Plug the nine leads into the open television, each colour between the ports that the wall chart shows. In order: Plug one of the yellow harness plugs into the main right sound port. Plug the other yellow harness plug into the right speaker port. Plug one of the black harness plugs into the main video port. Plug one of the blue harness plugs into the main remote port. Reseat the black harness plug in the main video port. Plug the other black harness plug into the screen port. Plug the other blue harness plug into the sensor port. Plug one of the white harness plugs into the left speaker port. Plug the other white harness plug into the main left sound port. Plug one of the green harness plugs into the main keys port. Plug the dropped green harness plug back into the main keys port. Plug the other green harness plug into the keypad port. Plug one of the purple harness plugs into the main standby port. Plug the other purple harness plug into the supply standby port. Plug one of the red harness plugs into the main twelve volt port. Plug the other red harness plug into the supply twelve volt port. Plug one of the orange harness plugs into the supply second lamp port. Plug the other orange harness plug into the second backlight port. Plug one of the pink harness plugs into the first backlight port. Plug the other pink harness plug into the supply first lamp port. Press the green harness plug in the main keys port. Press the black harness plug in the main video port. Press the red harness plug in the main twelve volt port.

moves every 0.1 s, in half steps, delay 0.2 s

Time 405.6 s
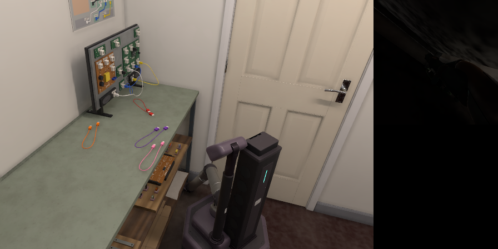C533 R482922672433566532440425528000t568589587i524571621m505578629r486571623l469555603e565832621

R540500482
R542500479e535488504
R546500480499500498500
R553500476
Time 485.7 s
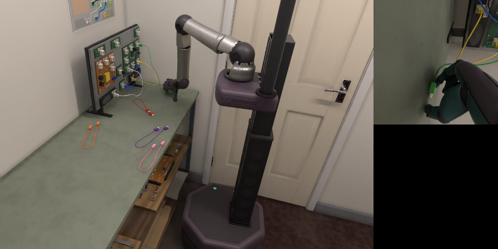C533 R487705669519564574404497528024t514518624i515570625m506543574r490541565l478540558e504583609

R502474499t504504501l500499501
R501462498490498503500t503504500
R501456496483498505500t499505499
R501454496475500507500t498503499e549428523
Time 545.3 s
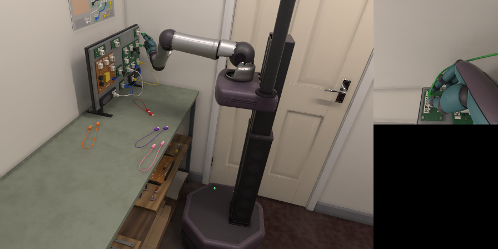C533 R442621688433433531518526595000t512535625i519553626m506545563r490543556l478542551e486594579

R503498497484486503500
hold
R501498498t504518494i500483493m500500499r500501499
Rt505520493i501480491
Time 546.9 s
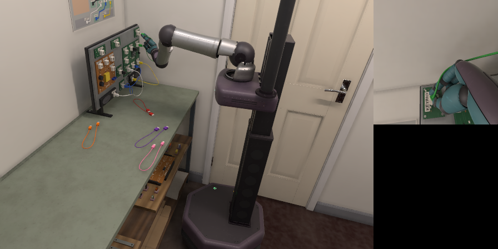C533 R442621687431435532508537593000t503537623i518548625m506545562r490543556l478542551e486590577

Rt514517496i502486494
Rt516513497i502491496
Rt516514498
Rt516513498
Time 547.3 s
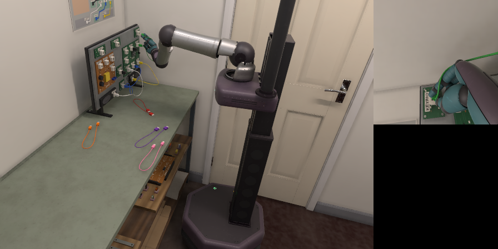C533 R442621687431435532508537593000t500540622i518545624m506545562r490543556l478542551e486590577

Ri501492497
hold
Rt516514498i501494497
hold
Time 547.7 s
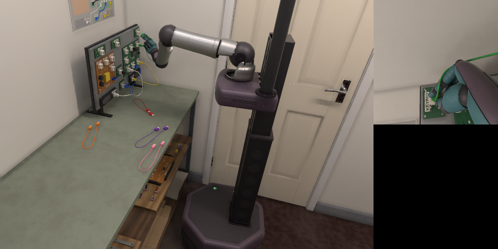C533 R442621687431435532508537593000t499539622i518543623m506545562r490543556l478542551e486590577

Rt515513498
Rt515509499i501496498m500499503r500499502l501499501
Rt513503501i499504501m500498507r500499504l501498505
Rt512499502i498510502m500499507r500496507l501498507
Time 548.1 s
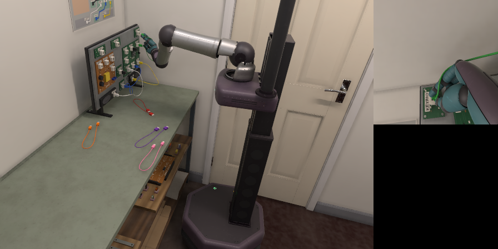C533 R442621687431435532508537593000t499540622i518545624m506545562r490543556l478542551e486590577

Rt513499501i498509501m500499508r500498507
R501496498t516500501i499506500m500500506r500499505l500499505
Rt513502500m500499503r500501503
Rt509502500m500500502r500500502l500500503
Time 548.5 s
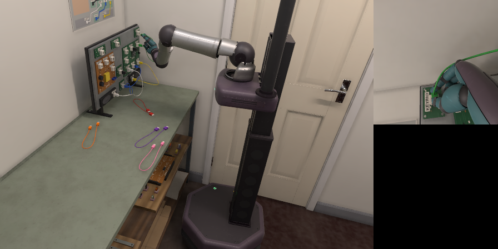C533 R442621687431435532508537593000t510536624i516557626m506543571r490540563l479539558e486590577

R502498499t502503499i500499499l500500501
Rt497507498i501493498m500500499r500500499l500500499
Rt497511497i502489497m500500497r500500497l501500497
Ri502489497
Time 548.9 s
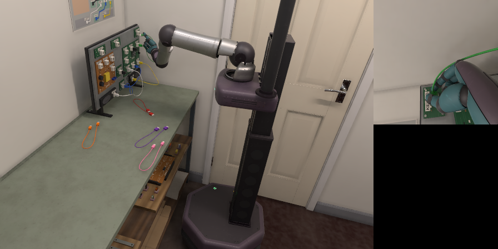C533 R442620687431435532508537592000t519537625i516559625m507543574r490540566l479539561e486590577

Rt499510497m500500497r500500497l501501497
Ri502489496m500500497r500500497
Ri501490497m500500497l501500497
Rt499509497m500500497r500500497l500500498
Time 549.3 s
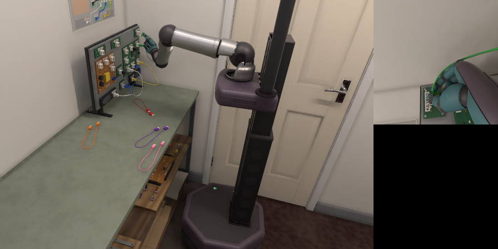C533 R442620687431435532508537593000t517538625i516558626m507543571r490540562l479540558e486590577

Ri501491497m500500497l500500498
Rt500508497m500500497r500501497l500500498
Rt500507498i501492498m500500497l500501498
Rt500506498i501493498m500501498
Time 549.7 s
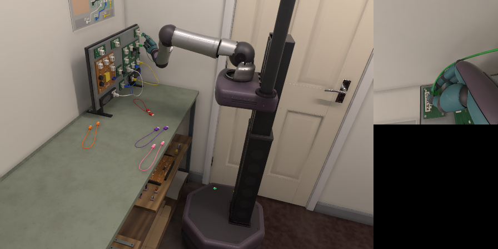C533 R442620687431435532508537593000t516538625i516558626m507544567r490540559l479540555e486590577

Rm500501500r500501500
R503498497i501494498
R520494490504504499500t500505499m500500502r500500502
R544488481511510495500i501495499m500499502l500499501
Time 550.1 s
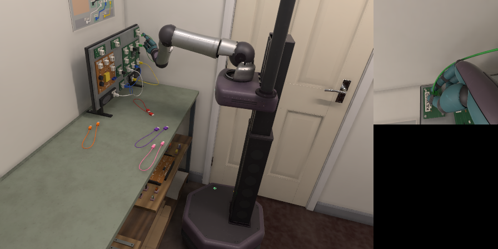C533 R442620687431435532508537593000t515537625i516558626m507544565r490541558l478541554e486590577

R566492464515520494500t500506498i501494498
R579502451515528495500t500506498
R572524441507530508500t500505499i501495499m500500501r500500501
R557542439497526524500i501494499m500500502l501500501e494504475
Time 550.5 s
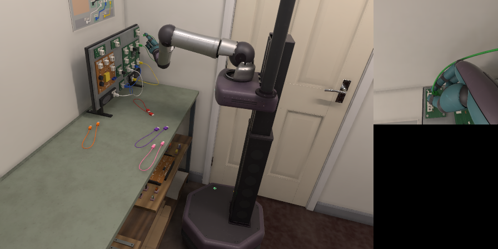C533 R449619684432435533515532594000t515537625i516558626m507544567r490541560l478540554e485589573

R542550444486518536500t500508498i501492498m500500501
R534548454479512542500t500507498i501493498l501500500
R531534464475508543500t500506498i501494498
R531518470473504542500i501495498
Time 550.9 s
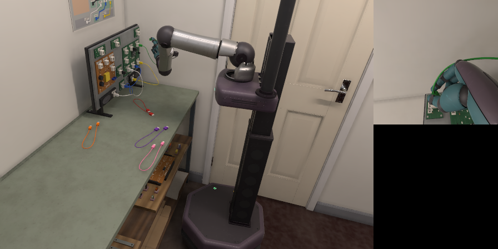C533 R458626675445429543524536590000t515537625i516558626m507544569r490541561l479540555e484588569

R531504478470500540500t500505499m500500501r500500501l500500501
R528490483468498541500t500504499i500496499r500500502
R527482486468498541500m500500502l500500502
R525474486468498541500r499499502
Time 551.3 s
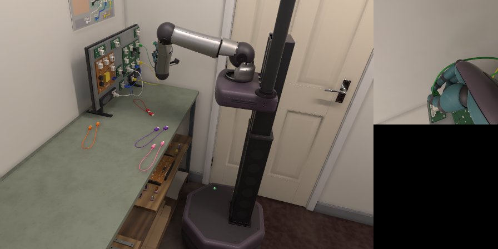C533 R464629671462426555515554583000t515537625i516558626m507544569r491541561l479540555e485581567

R525470486471498542500m499500502l500500502
R526466488471498542500
R526464488471496542500r500500501
R528462490471496542500m500500501e544410501
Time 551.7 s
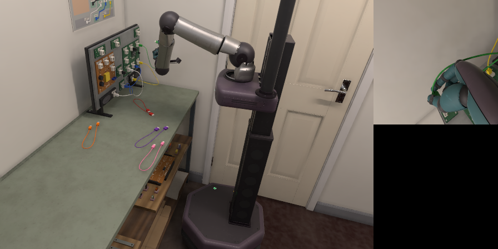C533 R468625669478430568500569572000t515537625i516558626m506544571r490540563l479540557e489568565

R528462488473496542500e547412505
R528464488473498542500i501496499
R528466488473498542500
R528472490471498542500
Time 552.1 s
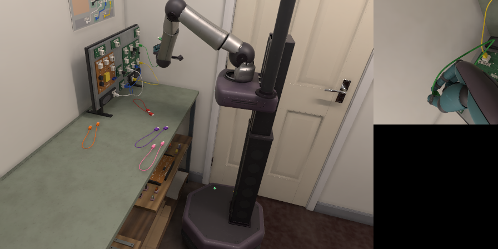C533 R472619667493438578481578560000t515537625i516558626m506543572r490540564l479540558e496553565

R530484489469500543500m500500501r500500501
R530498487468502541500t500503499
R529520485468508539500i500496499
R529542485470512538500
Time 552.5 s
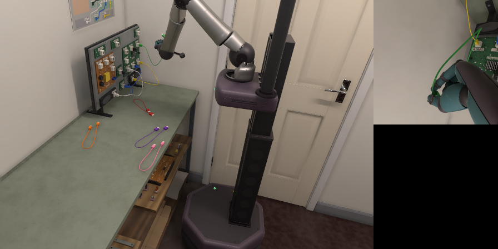C533 R477616666505451587462580547000t515537625i516558626m506543573r490540564l479540558e505542566

R526564484472516538500
R525578484474520537500
R523588485474522537500
R523594487476526538500
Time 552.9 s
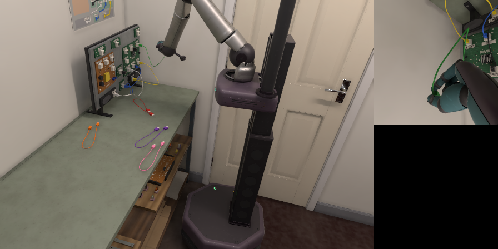C533 R482624663520469593448577537000t515536625i516558626m506543573r490540565l479540558e507540568

R521598485478526538500
R519600486480528537500
R516598489482528539500
R512594492484528538500
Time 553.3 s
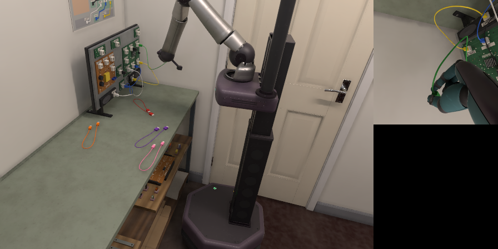C533 R486640661537487592437569535000t515536625i516558626m506543573r490540565l479540558e503546573

R511588495487528539500
R509582495487528539500
R506572498489528541500
R504564501489528541500e494532537
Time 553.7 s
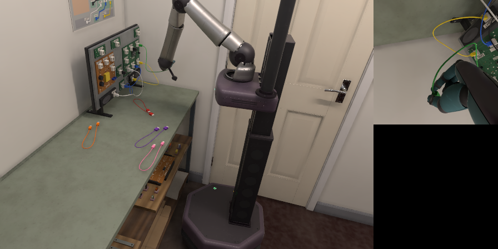C533 R488656659552504585429558540000t515536625i516558626m506543573r490540565l479540558e499554578

R501554504490526543500
R502546506488524543500
R500538508487522546500
R500532508487520546500
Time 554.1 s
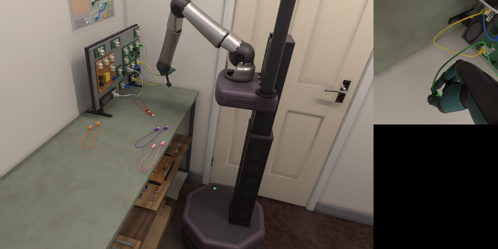C533 R489667659562523575424544549000t515536625i516558626m506543573r490540565l479540558e498558583

R501528510485520546500
R502526512486520544500
R502524512486520544500
R502524512488522543500
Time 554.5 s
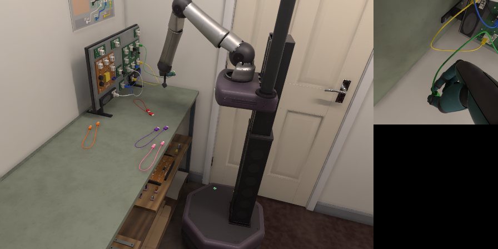C533 R489673660562544566421528555000t515536625i516558626m506543573r490540565l479540558e501558588

R502524512488524543500
R502524514490526543500
R502526514489528541500
R502526514491532538500
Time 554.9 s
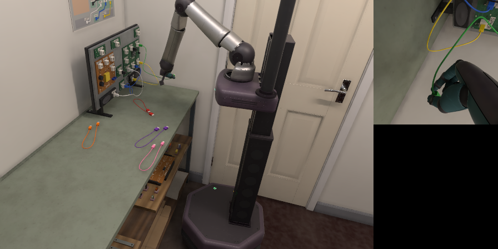C533 R488678662556562554424513564000t515536625i516558626m506543573r490540565l479540558e504558594

R502526512491536532500
R502526512492540528500e509522531
R499526511492544521500e507526531
R499526511493546519500e505530532
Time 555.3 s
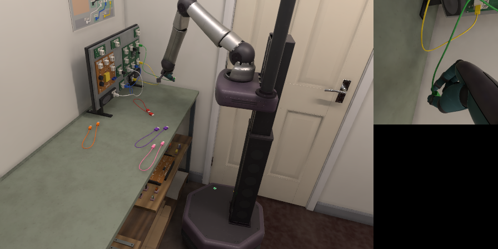C533 R488683664551576541435502576000t515536625i516558626m506543573r490540565l479540558e506560599

R500524508494548516500e505530530
R502520508494548514500
R502518508494548516500
R502516508494548516500
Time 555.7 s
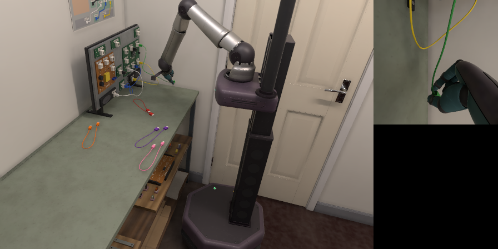C533 R488688665551583525457499590000t515536625i516558626m506543573r490540565l479540558e507565604

R502516506494548516500
R504516507496548516500
R502516506499546517500
R504516505499548517500
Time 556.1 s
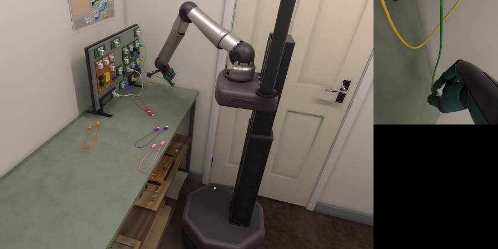C533 R488691666548587509483500598000t515536625i516558626m506543573r490540565l479540558e508569608

R504516505501548516500e509530524
R504518505501548516500e509532524
R504522505503548516500e509534522
R504524505503548516500
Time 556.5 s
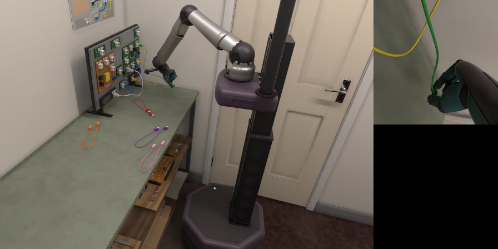C533 R488694666540592496509500600000t515536625i516558626m506543573r490540565l479540558e510574612

R503528503504548513500
R504530505506548513500
R501530504505544509500
R499526504504538507500
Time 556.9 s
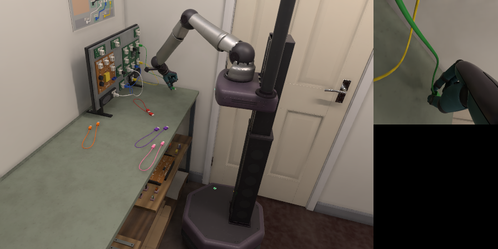C533 R488698667530595489536500593000t515536625i516558626m506543573r490540565l479540558e510580614

R499516502502526506500
R501508502
R502502499
hold
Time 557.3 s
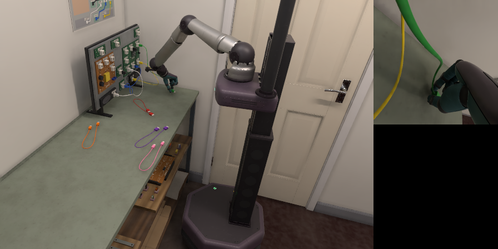C533 R487703668524596485554500584000t515536625i516558626m506543573r490540565l479540558e510586616

hold
R501500498
R501504498i500497499
Rt500501500i500499500
Rt500499500i500501500
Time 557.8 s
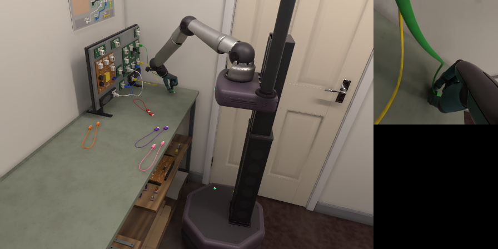C533 R487703668523596485555500584000t515536625i516558626m506543573r490540565l479540558e510586616

Rt500497500i500503500
Rt500495500i499506500
Rt500491499i499509499l500500501
Rt500494500i499509499m500500501r500500501
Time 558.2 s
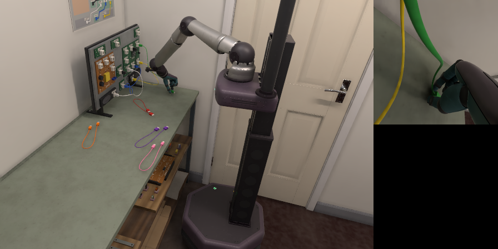C533 R487704668523596485555500584003t515534625i516560626m506544573r490540565l479540558e510586616

Ri499505499
R502498499i500501500l501499501
Ri500498500
Rt500501499
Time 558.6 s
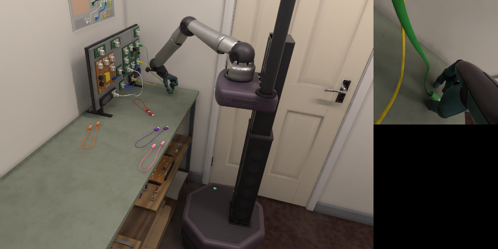C533 R487704668523596485554500584013t515528625i515568625m506544574r490540566l478540559e510586616

hold
Ri500499500
hold
R501494498
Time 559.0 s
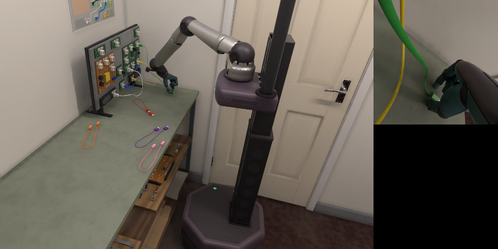C533 R487704668523596485555500584011t515529624i515566625m506544574r490540566l479539560e510586616

R501480498
R501466498
R502452499
R502450499e510464499
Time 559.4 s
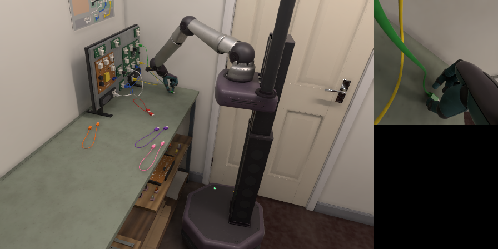C533 R487701668523596485554500584011t515529624i515566625m506544574r490540566l479539560e510584616

R502460499e509474502
Re507486502
hold
hold
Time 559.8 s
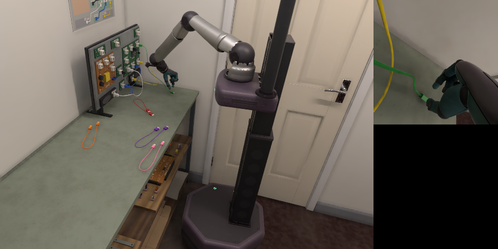C533 R487695668523596485554500584011t515529624i515566625m506544574r490540566l479539560e511579615

hold
hold
hold
hold
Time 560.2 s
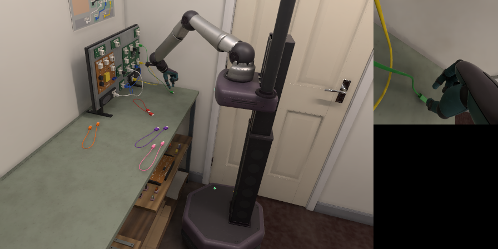C533 R487695668523596485554500584011t515529624i515566625m506544574r490540566l479539560e512579616

hold
hold
hold
hold
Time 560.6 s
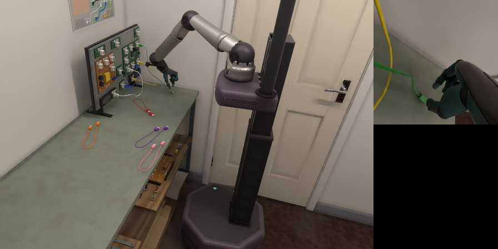C533 R487695668523596485554500584011t515529624i515566625m506544574r490540566l479539560e512579616

hold
hold
hold
hold
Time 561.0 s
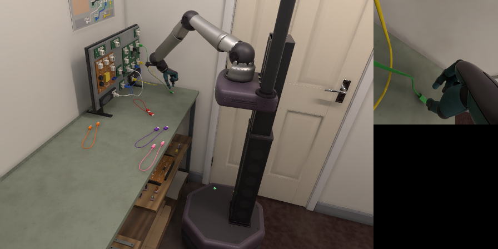C533 R487695668523596485554500584011t515529624i515566625m506544574r490540566l479539560e512579616

hold
hold
hold
hold
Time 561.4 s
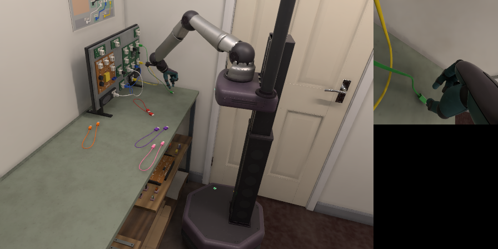C533 R487695668523596485554500584011t515529624i515566625m506544574r490540566l479539560e512579616

hold
hold
hold
hold
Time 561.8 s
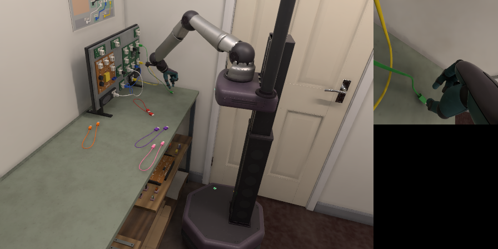C533 R487695668523596485554500584011t515529624i515566625m506544574r490540566l479539560e512579616

hold
R500504494513500500500t500501500i500498500
R499508490523502499500t501505499i501494499m500500499r500500499l500500499
R497514484533502499500t500501500i500498500m500500501r500499500l500501500
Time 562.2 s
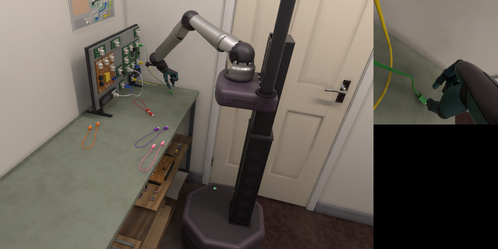C533 R487695668523596486555499584011t515529624i515566625m506544574r490540566l479539560e511579615

R497514482535502500500t501505499i501494499m500500499r500500499l500500499
R497516482537500499500t500499500i499500500m500500501r500500501l500500501
R498516486535500500500t500504499i500495498m500500499r500501499l500500499
R499518490527500500500t499498501i499503501m500500501r500500501l500500501
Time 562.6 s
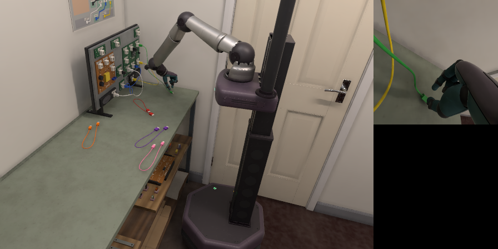C533 R487698666523597504555484582004t515533623i516560625m506544574r490540565l479539559e504581608

R500518494t500498501
R501520498e493524498
R502520499i500501500e500522506
hold
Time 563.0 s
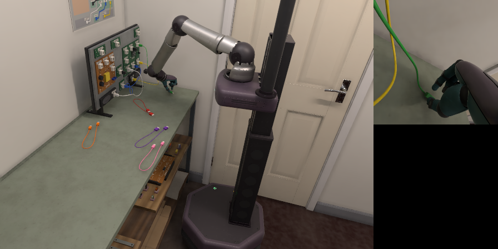C533 R486701666523596515555474579007t515531624i515563626m506543575r490540566l479539560e500584604

hold
hold
Rt500505500i500496500
R502500499
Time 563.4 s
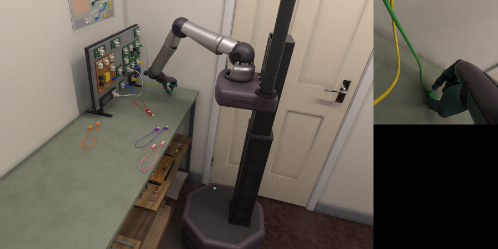C533 R486703666523596515555474579008t515530624i515563625m506544575r490540566l479539560e500586605

Rt500505500i501495500
Rt500504500i501495500
Rt500502500i500499500
Rt500504499i500496499m500500499r500500499l500500499
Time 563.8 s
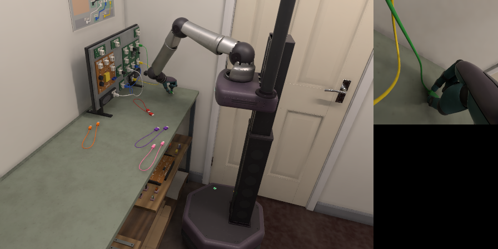C533 R486703666523596515555474579001t515535625i516559626m506544575r490540566l479539560e500586605

R501500498t501508497i501492497m500500497r500500497l501500497
Rt501511496i502488496
Rm500500497r500500497
Rt501511497i502488496m500500497r500500497l501500497
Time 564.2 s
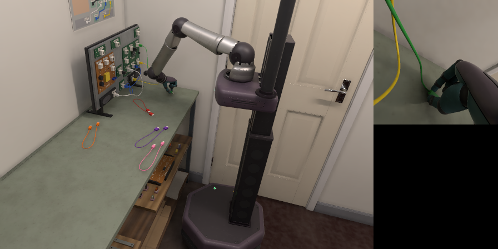C533 R486703666523596515555474579000t515537624i516558625m506544572r490540564l479539558e500586605

Rm500500497
Rm500500497r500500497
Rt501508497i502491497m500500497r500500497l500500498
Rt500506498i501493498m500500497r500501498l500501498
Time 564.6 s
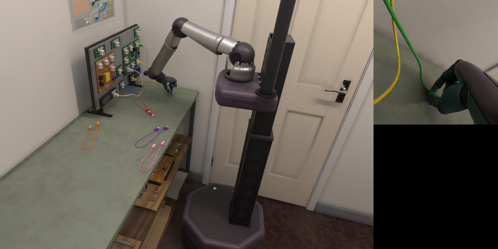C533 R486703665523596515555474579000t515537624i516557625m506544569r490540561l479539555e500586605

hold
hold
R502500499496492501500r499502500l500501500
R502500499495484504500
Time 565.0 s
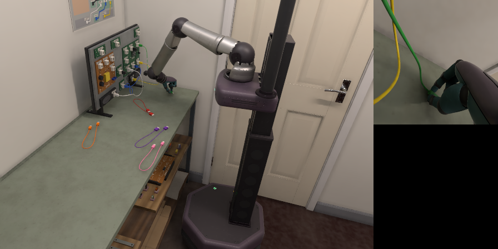C533 R486703665523596515555474579000t515537624i516557625m507544566r490540559l479540553e500586605

R504500499491476505500i501494498m500500499r500501499
R504500499489472505500t501504499i501497499
R504500499489468505500t501503499
R504500499487464506500i500498499m500500501r500500501
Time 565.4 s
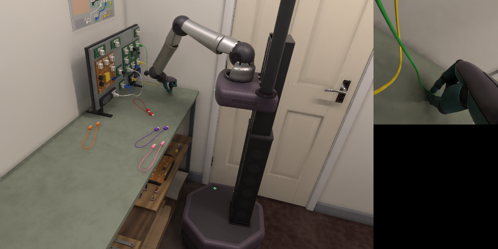C533 R486702665520597514547478585000t515538624i516555625m507544566r490542559l479541553e501582605

R503500497487460506500t500502499l500499501
R501500498485458505500i500499499m500500502
R501500498485456505500e514470506
R501500498485454505500r500500501
